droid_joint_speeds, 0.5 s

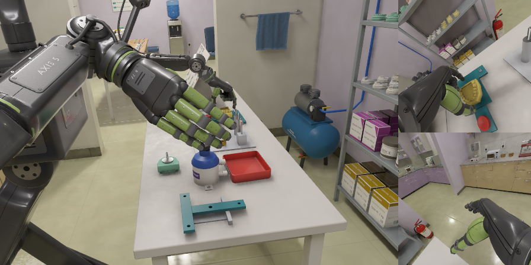R joints 92 79 -60 142 54 -106 141, 419 -343 329, 73 18 -66, 24 -97 0, 96, tips 15 -12 123, 21 106 124, 4 106 125, -13 107 122, -28 104 102. L joints 70 62 -73 76 72 -50 17, 593 430 62, 0 -1 -100, -100 0 0, 49, tips 15 -3 124, 15 -90 125, 6 -43 73, -10 -40 64, -21 -39 56. Torso joints 436. Base. Camera 355 -784 497, 9 91 -41, 99 -13 -6

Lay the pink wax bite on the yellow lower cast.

[0.00, 0.00, 0.00, 0.00, 0.00, 0.00, 0.00, 0.00, 0.000, 0.000, 0.000, 0.000, 0.000, 0.000, 0.000, 0.000, 0.000, 0.000, 0.000, 0.000, 0.000, 0.000, 0.000, 0.04, 0.01, 0.02, 0.02, 0.01, -0.06, 0.00, 0.50, 0.000, 0.000, 0.000, 0.000, 0.000, 0.000, 0.000, 0.000, 0.000, 0.000, -0.001, 0.002, 0.000, 0.000, 0.002, -0.001, 0.000, 0.000, 0.000]
